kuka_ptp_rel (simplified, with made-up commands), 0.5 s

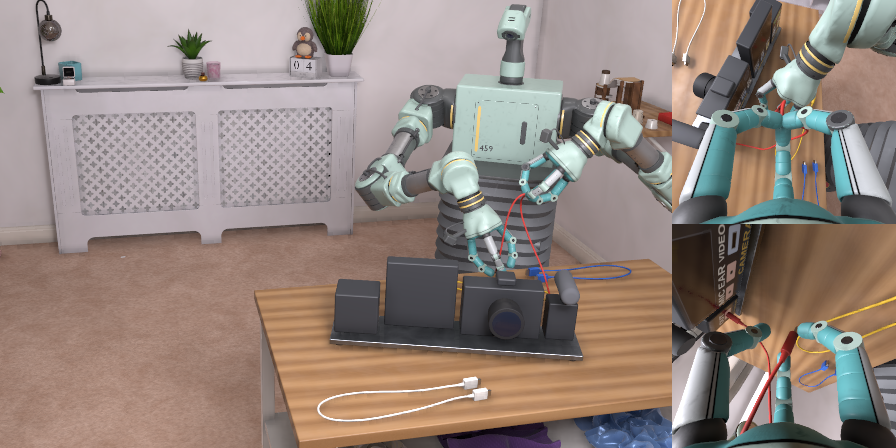R joints 65 14 -55 89 105 -106 -96, 543 49 106, 8 48 -87, -97 -18 -19, 37, tips 0 -26 147, 23 13 147, -23 13 147. L joints 72 36 -41 106 -122 103 -85, 528 88 277, 24 -66 -71, -50 -71 50, 0, tips 0 6 134, 7 -5 133, -7 -5 134. Torso joints 249. Base. Camera 2249 135 854, -90 -25 -36, -27 96 2

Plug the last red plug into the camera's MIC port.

R: PTP_REL {A1 2.17, A2 -0.16, A3 -1.75, A4 -1.30, A5 3.31, A6 -2.20, A7 2.09}
R: GRIP(37.0)
L: GRIP(3.8)
